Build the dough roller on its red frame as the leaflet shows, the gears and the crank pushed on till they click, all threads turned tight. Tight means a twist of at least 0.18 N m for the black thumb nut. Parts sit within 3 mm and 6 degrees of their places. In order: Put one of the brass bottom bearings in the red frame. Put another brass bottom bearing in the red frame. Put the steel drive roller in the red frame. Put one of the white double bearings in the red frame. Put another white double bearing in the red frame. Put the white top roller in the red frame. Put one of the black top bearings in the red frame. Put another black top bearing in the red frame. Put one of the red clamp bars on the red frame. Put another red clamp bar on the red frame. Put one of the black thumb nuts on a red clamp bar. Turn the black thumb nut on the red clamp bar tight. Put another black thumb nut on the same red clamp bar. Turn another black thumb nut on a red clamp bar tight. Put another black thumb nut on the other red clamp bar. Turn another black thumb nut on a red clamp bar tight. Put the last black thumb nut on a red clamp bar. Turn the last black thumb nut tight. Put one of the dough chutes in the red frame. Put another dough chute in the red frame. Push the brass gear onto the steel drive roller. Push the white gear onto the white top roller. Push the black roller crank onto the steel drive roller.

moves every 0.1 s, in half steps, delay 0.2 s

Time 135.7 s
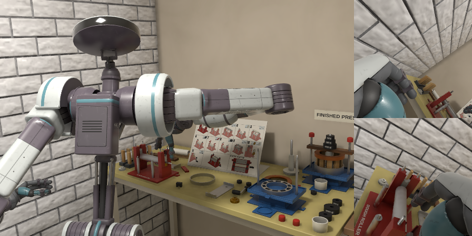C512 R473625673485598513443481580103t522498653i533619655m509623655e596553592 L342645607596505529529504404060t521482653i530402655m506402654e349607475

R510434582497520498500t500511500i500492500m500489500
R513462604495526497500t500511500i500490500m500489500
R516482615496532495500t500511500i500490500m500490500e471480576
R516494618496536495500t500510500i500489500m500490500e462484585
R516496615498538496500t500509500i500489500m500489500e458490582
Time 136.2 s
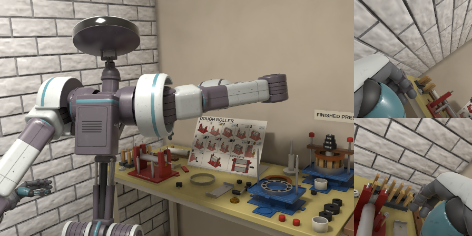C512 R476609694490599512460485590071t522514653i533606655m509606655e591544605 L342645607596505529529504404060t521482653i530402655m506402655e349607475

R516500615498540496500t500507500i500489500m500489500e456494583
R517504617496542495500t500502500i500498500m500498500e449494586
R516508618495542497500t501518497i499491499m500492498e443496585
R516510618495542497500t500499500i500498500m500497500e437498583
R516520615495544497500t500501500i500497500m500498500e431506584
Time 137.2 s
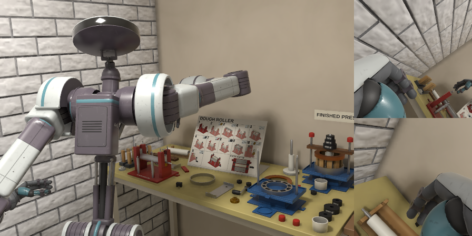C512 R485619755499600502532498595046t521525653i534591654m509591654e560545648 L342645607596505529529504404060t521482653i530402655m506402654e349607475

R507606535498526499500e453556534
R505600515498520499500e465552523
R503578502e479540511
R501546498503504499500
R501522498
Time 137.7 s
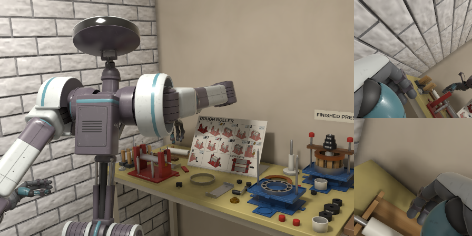C512 R486644763500600499552501586046t521525653i534592654m509591654e548558657 L342645607596505529529504404060t521482653i530402655m506402654e349607475

hold
hold
hold
R498514499
R499530497
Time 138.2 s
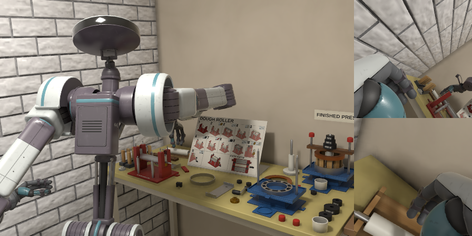C512 R486647763500600500552500585046t521525653i534592654m509592654e548560657 L342645607596505529529504404060t521482653i530402655m506402654e349607475

R499542497
R501544498
R500534500501498498500e492512505
R500522500
R500510500500500500500
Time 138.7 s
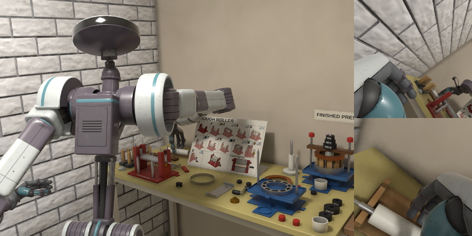C512 R486656763500600500552500585046t521525653i534592654m509592654e546565657 L342645607596505529529504404060t521482653i530402655m506402654e349607475

hold
hold
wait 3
Rt500504500i500497500m500497500
Rt500505500i500496500m500496500
Rt500505500i500496500m500496500
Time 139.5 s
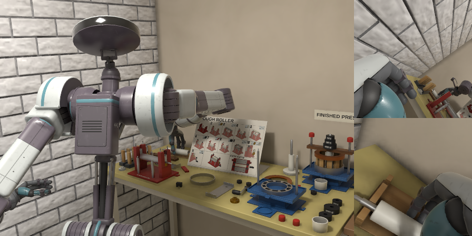C512 R486657763500600500552500585045t521526653i534591654m509591654e546565657 L342645607596505529529504404060t521482653i530402655m506402655e349607475

Rt500504500i500496500m500496500
Rt500503500i500496500m500501500
Rt500503500i500501500m500501500
Rt500503500
Rt500504500
Rt500504500
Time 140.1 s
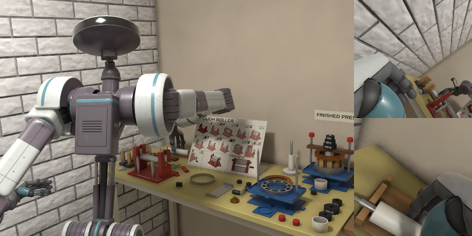C512 R487657763500600500552500585035t521532653i534587654m509588654e546565657 L342645607596505529529504404060t521482653i530402655m506402655e349607475

Rt500506498i499496499m500496499
R500500500t502523493i498487497m500488496
Rt504538485i498479495m499480493
Rt505542482i498478494m499478492
Rt505542481i498478493
Rt505543481i497478493
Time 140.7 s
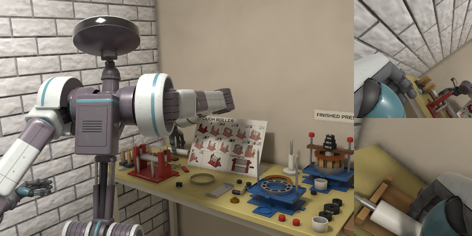C512 R486658763500600500552500585029t522537653i534586654m509586654e546565657 L342645607596505529529504404060t521482653i530402655m506402655e349607475

Rt505542481m499478491
hold
R500488500
R500468500
R500434500500492500500
R499400497500474500500e533442485
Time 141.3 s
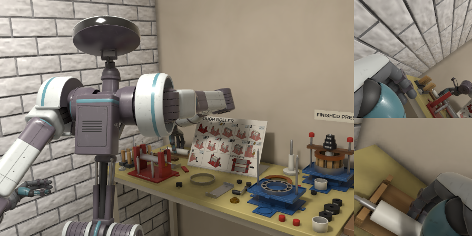C512 R487655763500600500552500585029t522537652i533586654m510586654e547564657 L342645607596505529529504404060t521482653i530402655m506402654e349607475

R496384491500456500500e547430473
R493390481500440500500e555436461
R487406471498432499500e556450455
R485420463499428502500e555458454
R480438452499428502500e549470455
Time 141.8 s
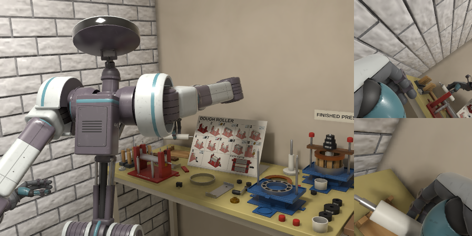C512 R485628759501600500511499599029t522537652i533586654m510586654e559549649 L342645607596505529529504404060t521482653i530402655m506402654e349607475

R477450446499428502500e542478458
R475458442499428502500e534486464
R475472438497428501500e528500470
R472476438499428502500e521510478
R474482439497428501500e514520485
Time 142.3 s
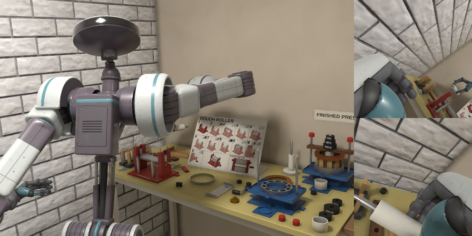C512 R479616744501600501447500585029t522537652i533586654m510586654e569544639 L342645607596505529529504404060t521482653i530402655m506402654e349607475

R473488437497428501500e506528494
R473492437496428502500e503530499
R472496435496428502500e496532507
R472498435497428501500e487530513
R470494434497428501500e481522519
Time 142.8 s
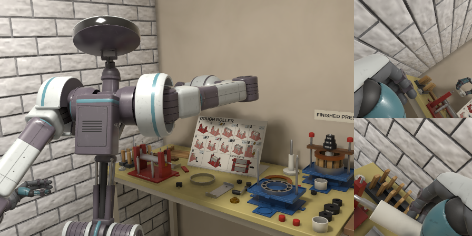C512 R472613727500600501406500533029t522537652i533586654m510586654e571551637 L342645607596505529529504404060t521482653i530402655m506402654e349607475

R469498432497428501500e478520524
R467504428496428500500e474518526
R468500426497428498500e470512529
R464496421498428499500e469508530
R460502409497428501500e469508530
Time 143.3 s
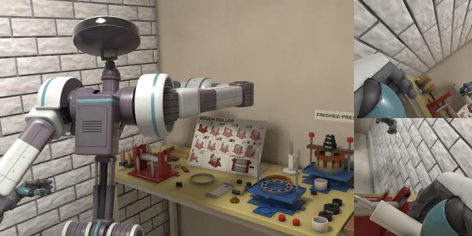C512 R464612709500600502406500467029t522537652i533586654m510586654e566555642 L342645607596505529529504404060t521482653i530402655m506402654e349607475

R460510409496436500500e470510526
R464526417497450498500e476514520
R474540439498468499500e483520513
R487542471498486499500e491522506
R499524494e492512505
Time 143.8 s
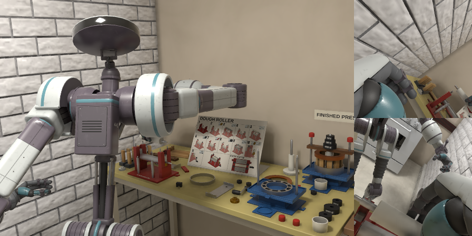C512 R455618687500600501434501425029t522537652i533586654m510586654e560559647 L342645607596505529529504404060t521482653i530402655m506402654e349607475

R501512498497500501500e497508501
R500500500e500502500
Re499500502
hold
hold
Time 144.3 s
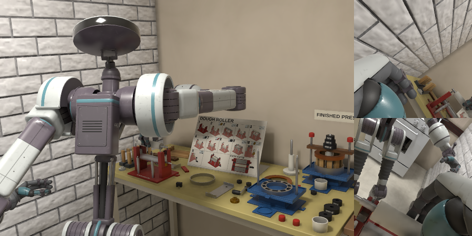C512 R454621687500600500435500424029t522537652i533586654m510586654e560561648 L342645607596505529529504404060t521482653i530402655m506402654e349607475

R502500501
R502506504
R504510505
R504514505
R503520502500502500500
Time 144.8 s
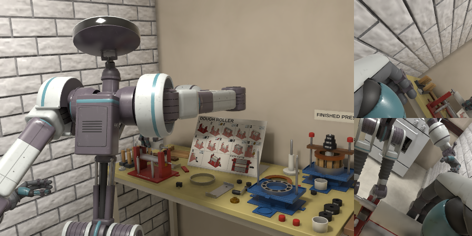C512 R455623687500600500435500424029t522537652i533586654m510586654e560562648 L342645607596505529529504404060t521482653i530402655m506402654e349607475

R500526500
R500530500
R500528500e497508501
R500522500e498504499
R498514499e498504499
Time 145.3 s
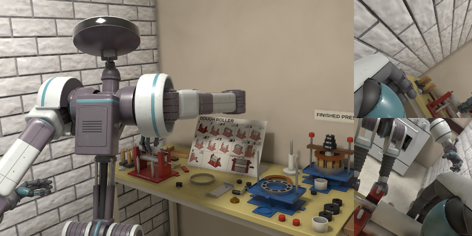C512 R455630688500600500434500424029t522537652i533586654m510586654e559565647 L342645607596505529529504404060t521482653i530402655m506402654e349607475

R498510499
hold
R500500500
hold
hold
R500498500
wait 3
R500500500t503526491i499486497m498486495
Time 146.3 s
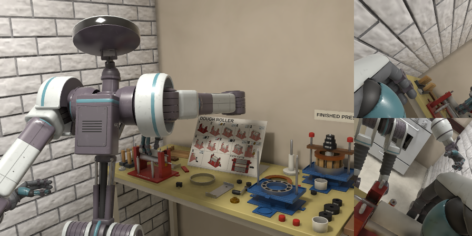C512 R455633688500600500434500424030t522536653i534587654m509587654e559566647 L342645607596505529529504404060t521482653i530402655m506402654e349607475

Rt500505499i500498500m500497500
Rt500499500i500501500m501500500
Rm501501500
Ri500501500
Rt500500499m500501500
Rt500497500i500504500m500504500
Rt500489500i500509500m499508500
Rt500489501i500508500
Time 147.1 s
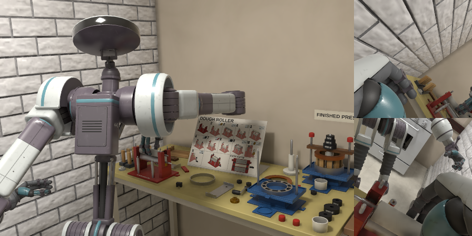C512 R455633688500600500434500425036t522534652i534589655m510590655e559566647 L342645607596505529529504404060t521482653i530402655m506402654e349607475

Rt500493501i500503500m499502500
Rt500498500i500499500m500498500
Ri500497500m500497500
Ri500497500m500497500
Ri500497500
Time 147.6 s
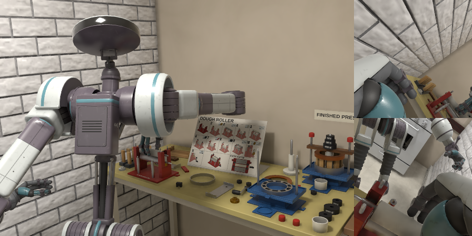C512 R455633688500600500434500425050t521524653i534595655m509594655e559566647 L342645607596505529529504404060t521482653i530402655m506402655e349607475

hold
R500492500
R500474500
R501454498
R501436498e504468500
R501432498e503462502
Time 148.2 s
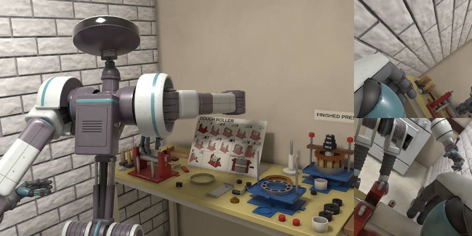C512 R455629688500600500434500424048t521524653i534592655m509592655e560564647 L342645607596505529529504404060t521482653i530402655m506402654e349607475

R500444500
R500466500
R499484502
hold
R500500500
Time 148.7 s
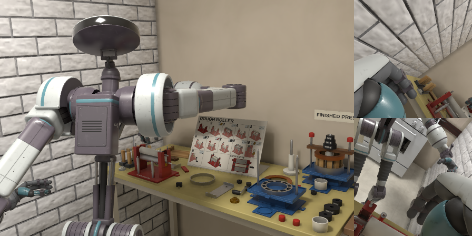C512 R455615688500600500434500425048t521524653i534592655m509592655e560558648 L342645607596505529529504404060t521482653i530402655m506402654e349607475

hold
Rt506507501i496492500m497497500
hold
hold
Rm499499500
Rt501501500i500499500
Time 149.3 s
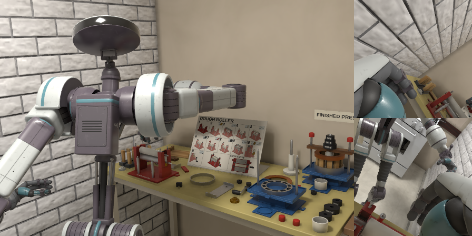C512 R455615688500600500434500424037t527530654i530585655m506589655e560558648 L342645607596505529529504404060t521482653i530402655m506402654e349607475

hold
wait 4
R512496484500498500500
R527492465500496500500
R545492439499494502500e547494454
R562496416497492501500e562494437
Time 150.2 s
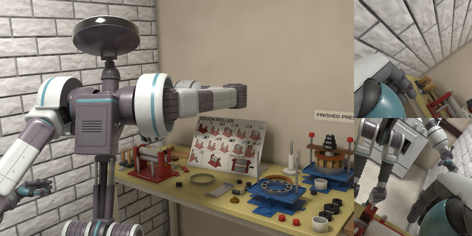C512 R458614684500600500436500424035t528531654i530584655m506589654e563558645 L342645607596505529529504404060t521482653i530402655m506402654e349607475

R571500405497490501500e567498426
R571504405496488502500e566504421
R570510407494488501500e559504419
R569526408493488500500e552510419
R562548416496486500500e544518426
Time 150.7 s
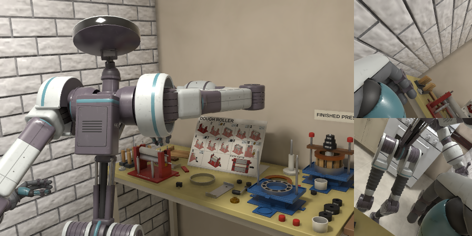C512 R476615660498600498443498418035t528531654i530584655m506589654e580557625 L342645607596505529529504404060t521482653i530402655m506402654e349607475

R553570429496486500500e533526438
R540592447494488501500e515536460
R526604466496488500500e506542478
R513606482496490500500e495544497
R506598494498494499500e489540507
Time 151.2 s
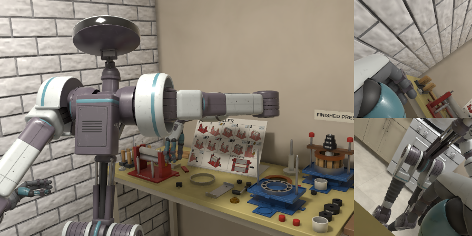C512 R488635642498600495453494412035t528531654i530584655m506589654e588565610 L342645607596505529529504404060t521482653i530402655m506402654e349607475

R503570499498496499500
R500542500
R498518499
hold
R500500500
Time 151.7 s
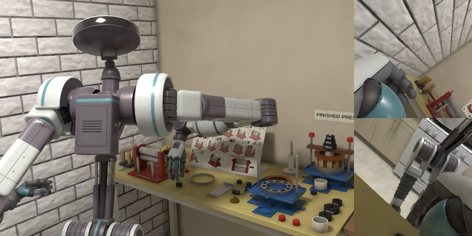C512 R489652641498600493457492410035t528531654i530584655m506589654e586573611 L342645607596505529529504404060t521482653i530402655m506402654e349607475

hold
hold
R499508502502502501500
R498520503
R498528503500502500500
R498530503501502498500
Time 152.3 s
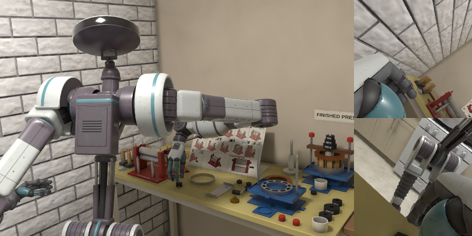C512 R489654642498600494456493411035t528531654i530584655m506589654e586574611 L342645607596505529529504404060t521482653i530402655m506402654e349607475

R499524502
R500516500
hold
hold
R500500500
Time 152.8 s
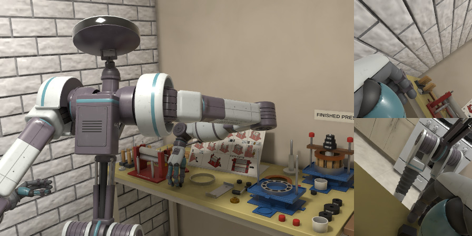C512 R489659642498600494455494411035t528531654i530584655m506589654e585576612 L342645607596505529529504404060t521482653i530402655m506402654e349607475

hold
Rt500509500i500491500
Rt500511500i500489500
Ri500489500
Ri500492500
Rt500503499i500490499
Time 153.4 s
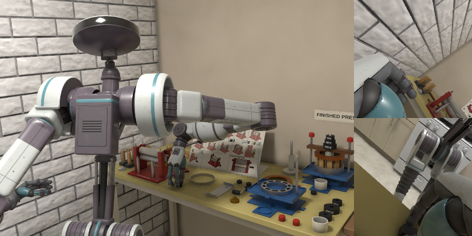C512 R489659642498600494455494411021t528540654i530574655m506589654e585576611 L342645607596505529529504404060t521482653i530402655m506402654e349607475

Rt500505499i500488498
Rt500508498i499486497
Rt500512497i499484495
Rt500515495i499486494
Rt500520494i499494497
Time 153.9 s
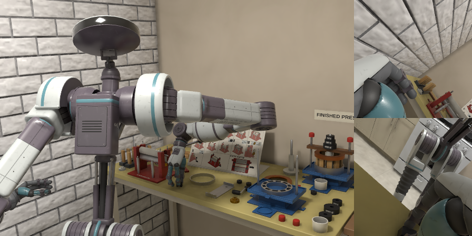C512 R489659642498600494455494411021t527538655i530569656m506589654e585576611 L342645607596505529529504404060t521482653i530402655m506402654e349607475

hold
hold
R500480500
R500454500499504502500e508476495
R500420500499518502500e520458479
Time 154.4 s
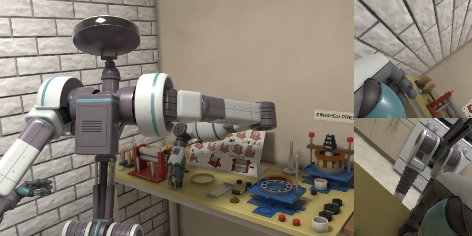C512 R489658642498600494455494411018t526543653i529574657m506589654e585576611 L342645607596505529529504404060t521482653i530402655m506402654e349607475

R500392500500532500500e530450460
R496380502500544500500e533448447
R493378507499552502500e530450443
R481386523498560503500e520456456
R465396542498564503500e514462473
